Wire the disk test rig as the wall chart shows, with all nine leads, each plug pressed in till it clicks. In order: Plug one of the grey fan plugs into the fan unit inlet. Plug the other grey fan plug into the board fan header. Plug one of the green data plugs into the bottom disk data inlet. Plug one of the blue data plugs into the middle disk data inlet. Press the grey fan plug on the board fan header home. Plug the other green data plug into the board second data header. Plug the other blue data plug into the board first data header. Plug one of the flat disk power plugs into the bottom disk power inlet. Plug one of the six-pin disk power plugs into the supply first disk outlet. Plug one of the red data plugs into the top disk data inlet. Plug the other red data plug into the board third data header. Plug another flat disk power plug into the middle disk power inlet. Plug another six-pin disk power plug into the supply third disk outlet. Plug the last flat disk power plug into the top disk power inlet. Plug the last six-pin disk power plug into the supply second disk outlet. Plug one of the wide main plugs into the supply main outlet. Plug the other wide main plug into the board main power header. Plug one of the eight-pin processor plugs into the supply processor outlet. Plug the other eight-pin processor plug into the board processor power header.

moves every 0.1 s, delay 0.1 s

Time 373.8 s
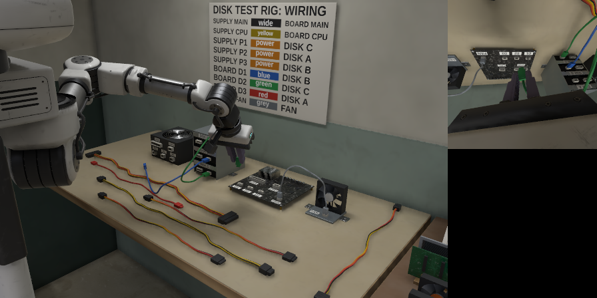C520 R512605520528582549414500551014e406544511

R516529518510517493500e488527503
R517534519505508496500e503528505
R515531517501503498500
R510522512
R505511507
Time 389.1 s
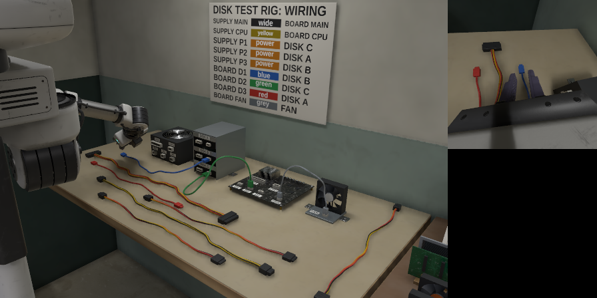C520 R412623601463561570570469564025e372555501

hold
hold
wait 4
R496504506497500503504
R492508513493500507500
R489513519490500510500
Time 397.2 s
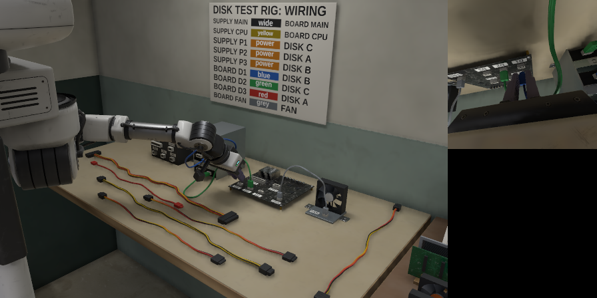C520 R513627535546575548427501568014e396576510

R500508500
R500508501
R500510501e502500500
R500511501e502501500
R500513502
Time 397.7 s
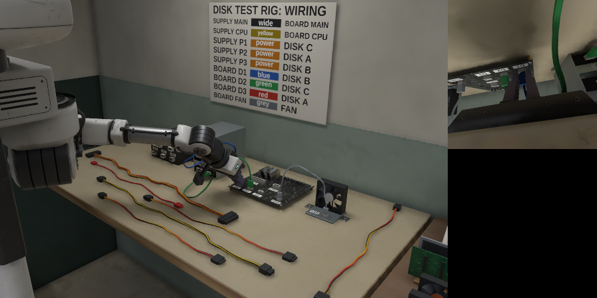C520 R513629535547574549427501568014e396577510

R501512501
R501508501
R501505501
R500501501
hold
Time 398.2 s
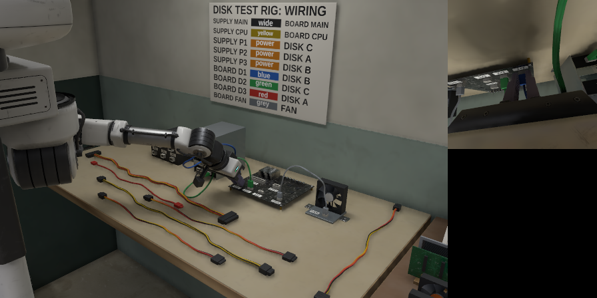C520 R513630535546574549427501568014e396578510

hold
R500500500
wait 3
R500500500500500500510
hold
hold
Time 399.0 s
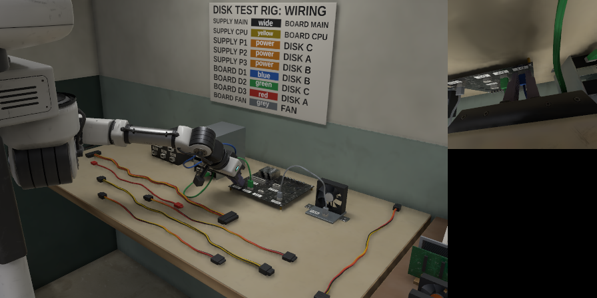C520 R513630535546575548427501568020e396577510

hold
hold
R497495497
R494489494
R493484490
R495483485
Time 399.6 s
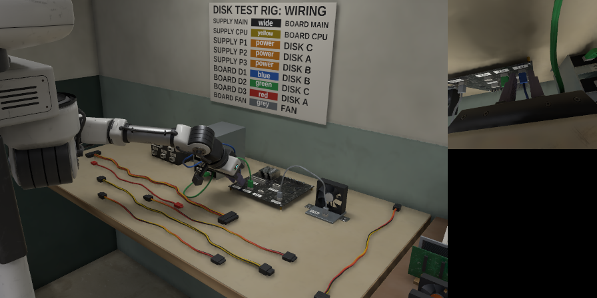C520 R511627534546575548427501568024e394576510

R503485480
R511487475e513493505
R518490472e523496506
R520492472e526497506
R515495480e520498504
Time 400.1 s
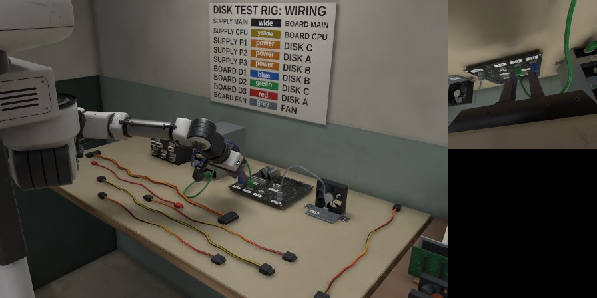C520 R515620522546575548427501568024e401574512

R507498491
hold
hold
hold
hold
hold
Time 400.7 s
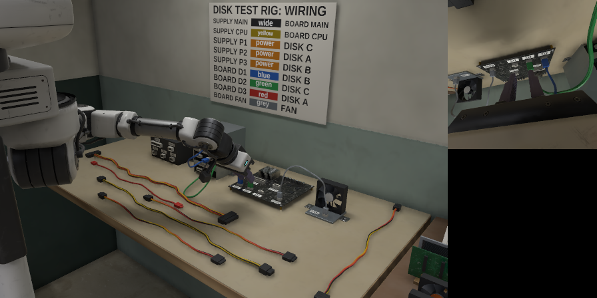C520 R518619519546575548427501568024e403573512

hold
R499493492500500499508
R496483483499500500500
R491471476
R487464473497500503500e501478501
R490466466491499508500e512472504
R498471458485499513500
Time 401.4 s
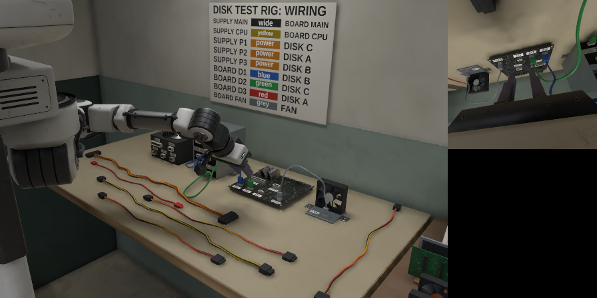C520 R514607509544577546427501568032e404565513

R510485450482499516500
R520496446481500517500e561484502
R527504443481500517500
R529505443481499516500
R529507442482499516500
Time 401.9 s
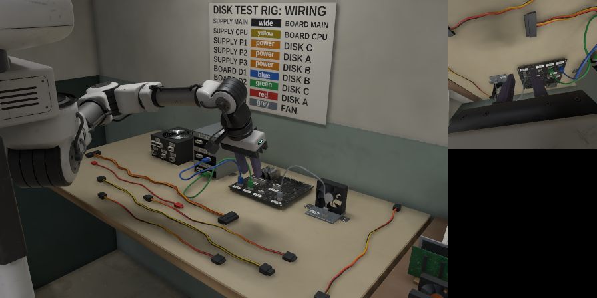C520 R521603484520596520426501567032e433559513

R529508443482499516500e564506484
R529508444482499515500e560507480
R529508444482499515500e557511477
R528509444481500515500
R529509444481500515500
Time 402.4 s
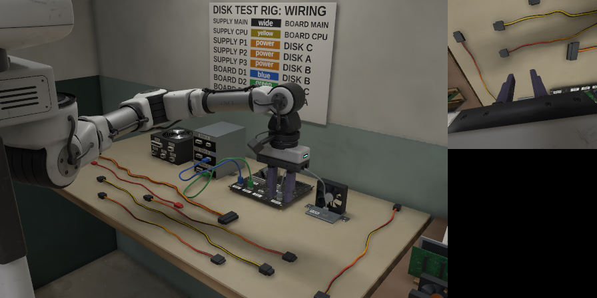C520 R535606455492599490424501565032e463564502

R529510446481499515500e549517466
R528511446481499515500
R527515448481499515500
R526519450481499515500
R521524460483499513500
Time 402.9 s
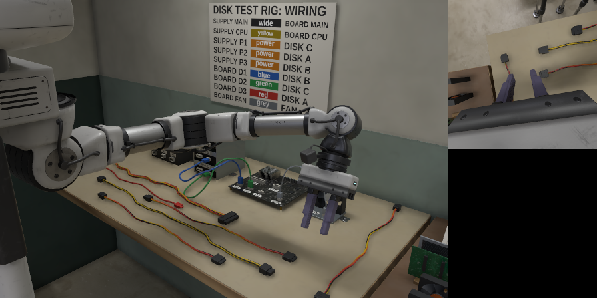C520 R548612428466585459423501564032e486575482

R515527471486499511500
R508526485491499506500
R503521494495499503500e504511491
R501512500
R500504500500500500500
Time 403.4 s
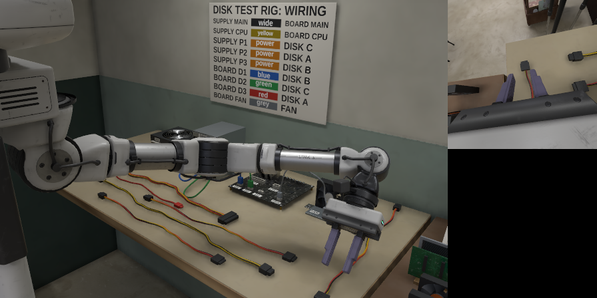C520 R554624418456571445422501563032e492583472

hold
hold
hold
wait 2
R495504495
R489509489
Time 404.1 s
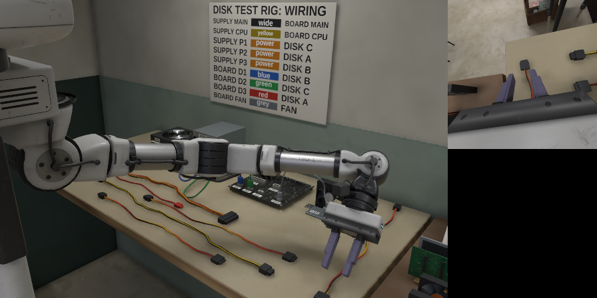C520 R554624418456571445422501563032e491583473

R484514485
R483517484500501501500
R486518487
R491517491
R496512496
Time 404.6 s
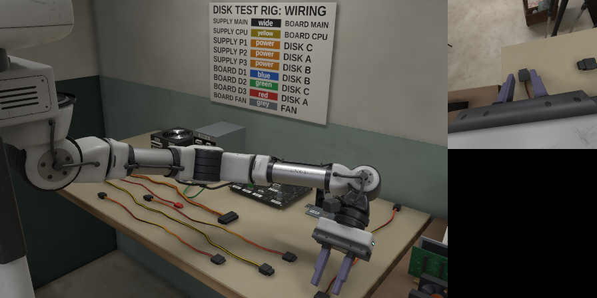C520 R546632411455571446423500564032e488590475

R498508498e499501501
hold
hold
hold
hold
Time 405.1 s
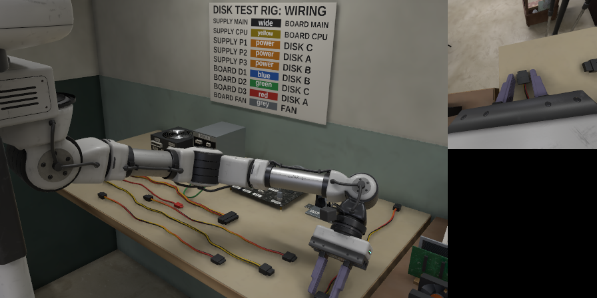C520 R546634410455570445423500564032e488590475

hold
hold
hold
R500503500500500500468
hold
hold
hold
R500503499
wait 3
R500492500501501499500
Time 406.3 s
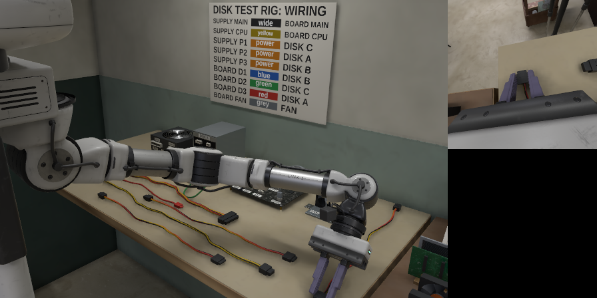C520 R546634411455570445423500564023e488590475

R500480501501503499500
R499467502503506497500
R498460502504508496500
R497454502506511494500e509459502
R497450503507514494500e511448499
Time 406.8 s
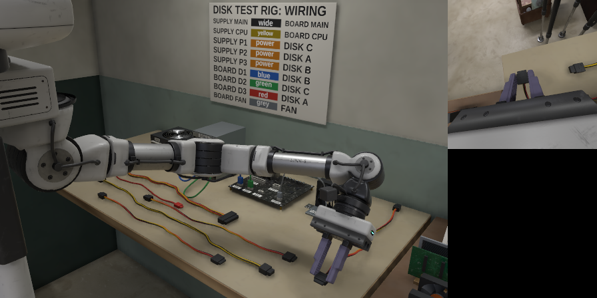C520 R545618411454576454430500572023e490580476

R497448503507516492500e508437499
R497449502507516491500e505437496
R496449503507516491500e501435494
R496449503506517491500e497441492
R496449504505517490500e495452493
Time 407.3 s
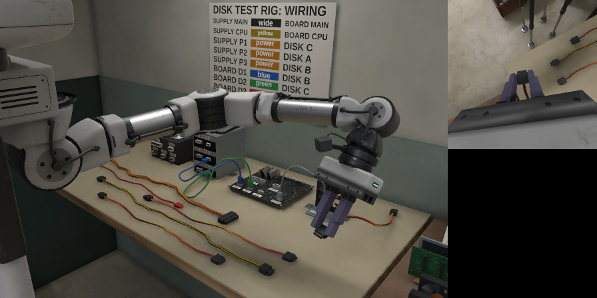C520 R543593413456587477453500588023e492549474

R496449503505517489500e493461494
R496449504505517488500e493466495
R496449504504518488500e492468495
R496449504503518488500e490470496
R496450504503518488500e489471496
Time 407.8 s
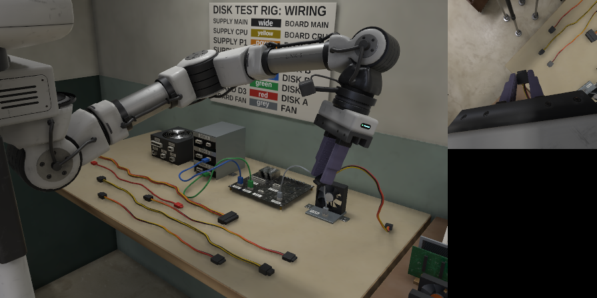C520 R542567415471596494482500598023e488531471

R496450504502518488500e487473497
R496449503501518487500e487475498
R496449503500518487500e486477499
R496449504499518487500e485478500
R496450504499518487500e485480501
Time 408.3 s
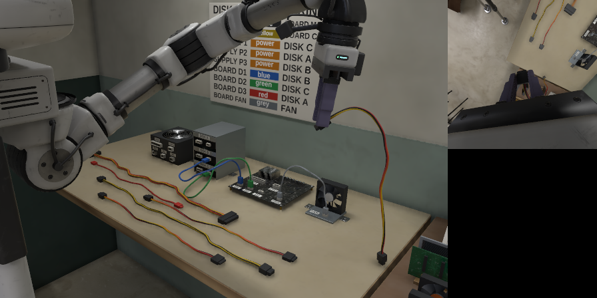C520 R540542417492600501513500599023e481519471

R496450504498519487500e486483501
R496449504497519487500e487485502
R496449504496519488500e487486501
R496449504495518488500e488487500
R496451504494518488500e489489500
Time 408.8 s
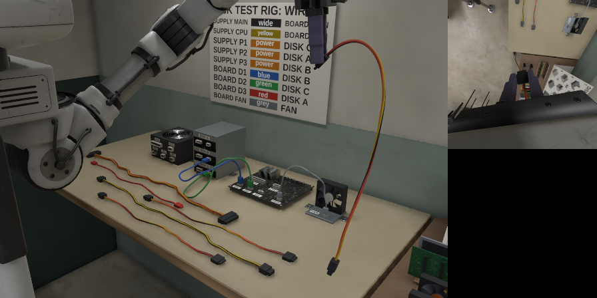C520 R538516419513599493544500590023e474511471

R497456504494517489500
R497465503495514491500
R498480502496508494500
hold
R501499500
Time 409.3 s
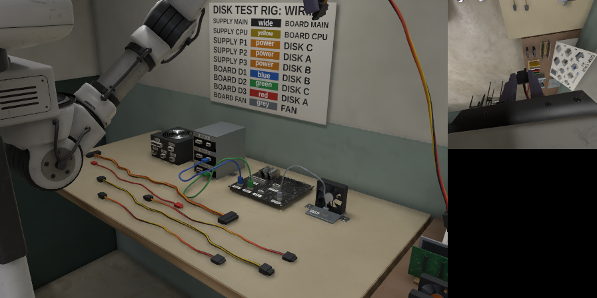C520 R536502420524595482561500580023e472509471

hold
hold
hold
hold
hold
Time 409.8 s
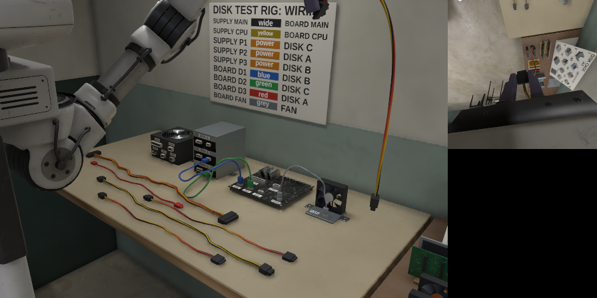C520 R537502420524595482560500580023e472509471

hold
hold
hold
hold
hold
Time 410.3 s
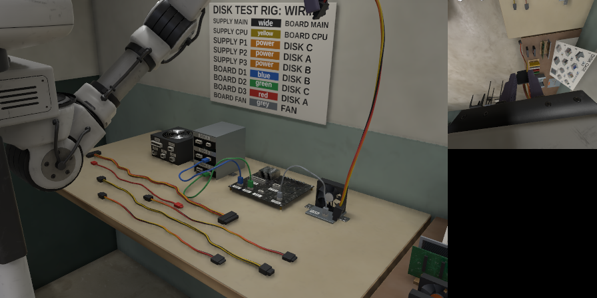C520 R537502420524596482560500580023e472509471

hold
hold
hold
hold
hold
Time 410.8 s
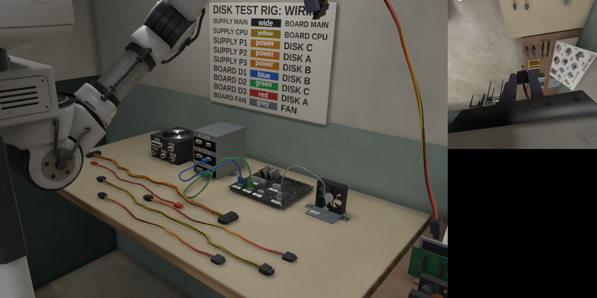C520 R537502420524595482560500580023e472509471

hold
hold
hold
hold
hold
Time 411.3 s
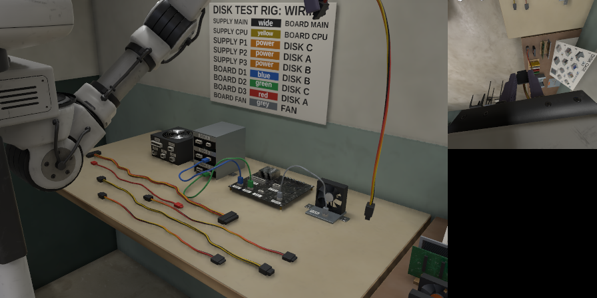C520 R537502420524596482560500580023e472509471

hold
hold
hold
hold
hold
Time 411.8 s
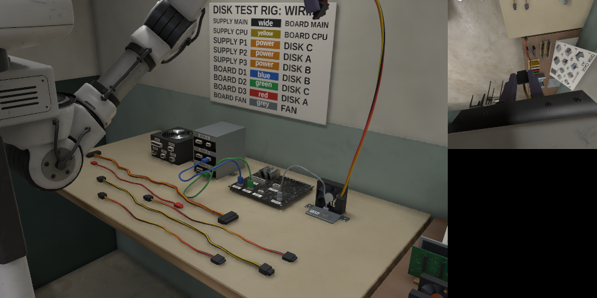C520 R537502420524596482560500580023e472509471

hold
hold
hold
hold
hold
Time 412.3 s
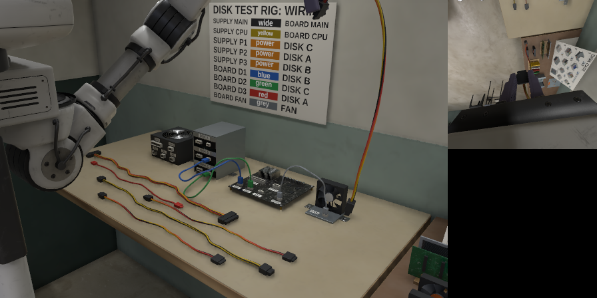C520 R537502420524596482560500580023e472509471

hold
hold
hold
hold
hold
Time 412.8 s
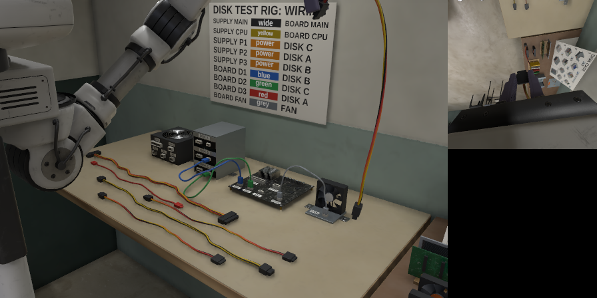C520 R537502420524596482560500580023e472509471

hold
hold
hold
hold
hold
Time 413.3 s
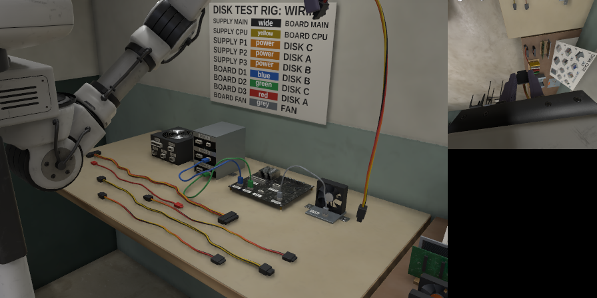C520 R537502420524596482560500580023e472509471

hold
hold
hold
hold
hold
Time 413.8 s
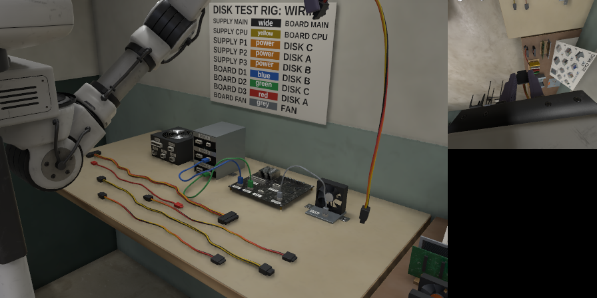C520 R537502420524596482560500580023e472509471

hold
hold
hold
hold
hold
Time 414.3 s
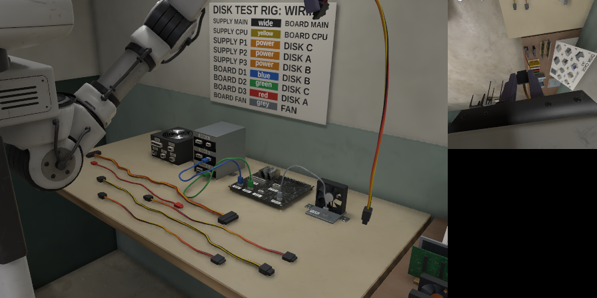C520 R537502420524596482560500580023e472509471

hold
hold
hold
hold
hold
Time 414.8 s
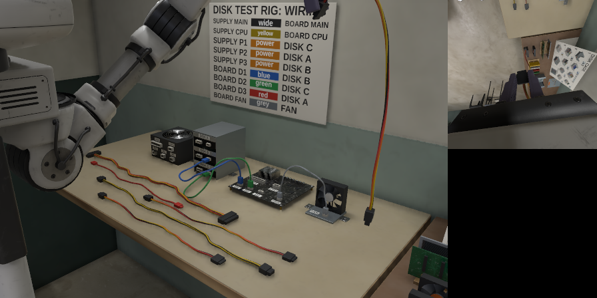C520 R537502420524596482560500580023e472509471

hold
hold
hold
hold
hold
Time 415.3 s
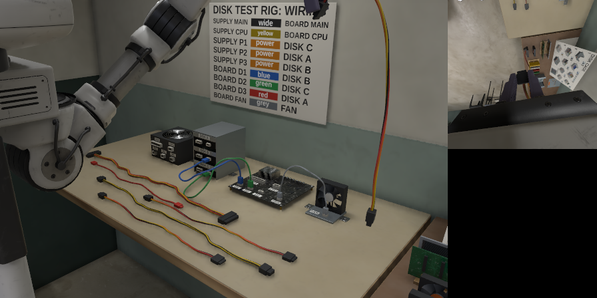C520 R537502420524596482560500580023e472509471

hold
hold
hold
hold
hold
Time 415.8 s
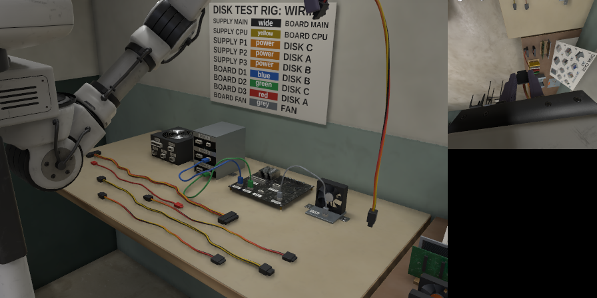C520 R537502420524596482560500580023e472509471

hold
hold
hold
B500501500
B499506500
B498513500
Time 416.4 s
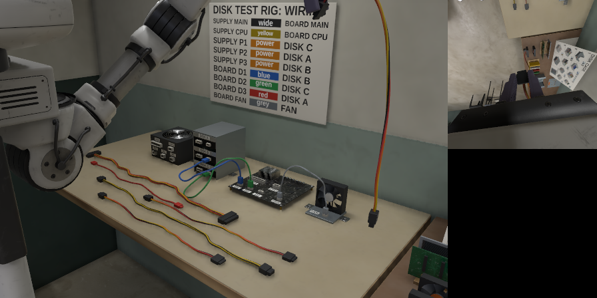C520 R536502420523596482560500580023e472509471

B496521500
B495528500
B494533500
B493538500
B493541500
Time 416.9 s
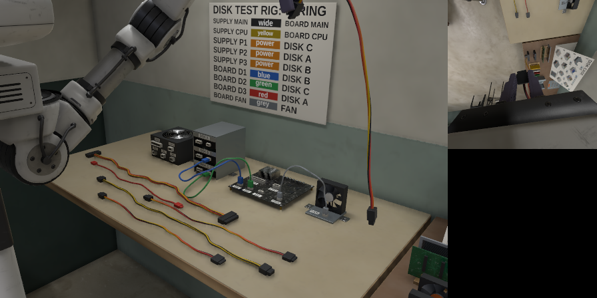C520 R525502429523596482560500580023e460509480

B493543500
B493544500
B492543500
B492541500
B493536500
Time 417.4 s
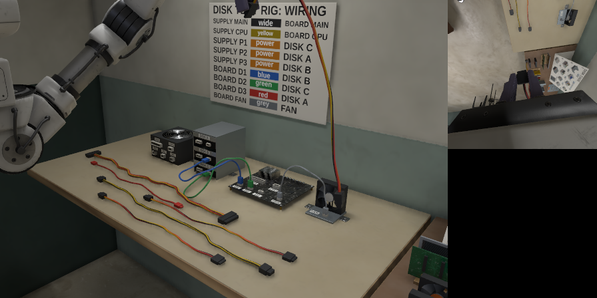C520 R507502442524595482560500580023e443509493

B495532500
R501501500 B496526500
B497519500
B498511500
hold
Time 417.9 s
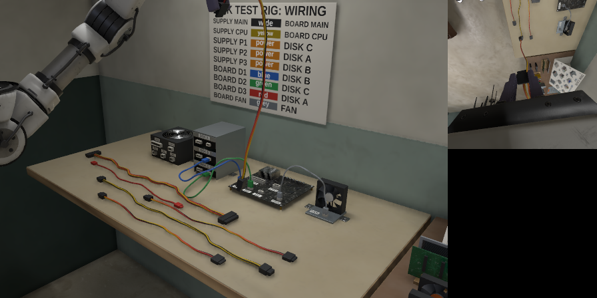C520 R497502449524595482560500580023e433509500

hold
hold
hold
hold
hold
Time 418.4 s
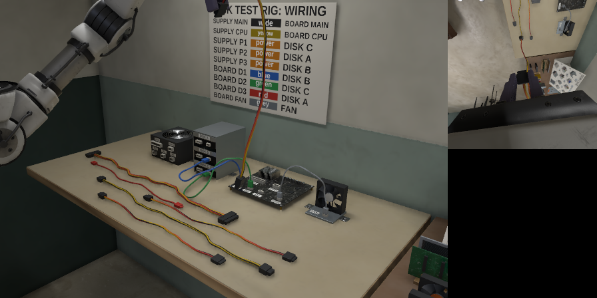C520 R497502449524596482560500580023e433509500

R500501506501501500500
R499503514503502499500
R498504523505504498500e488500512
R497505530507505497500e483498515
R495506539510506497500e479498518
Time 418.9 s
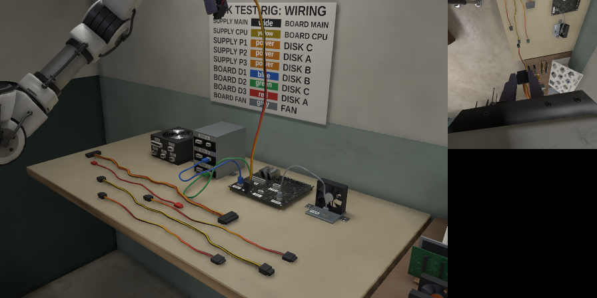C520 R497503457525596487564494577023e429509504

R493508547512507497500e477501521
R490509555514509497500e472503525
R486509561515510496500e468507528
R482507564516510495500e465510529
R480507564516510495500e464513529
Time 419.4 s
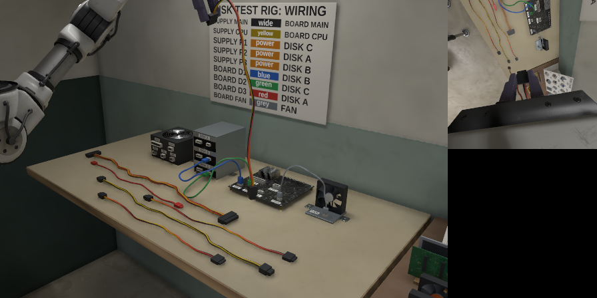C520 R491508485531595505574473562023e415512517

R477506563516510496500e462514528
R474505562516510496500e460516526
R470503560516510498500e455512521
R468502559515510500500e450505515
R466502557514509505500e454502510
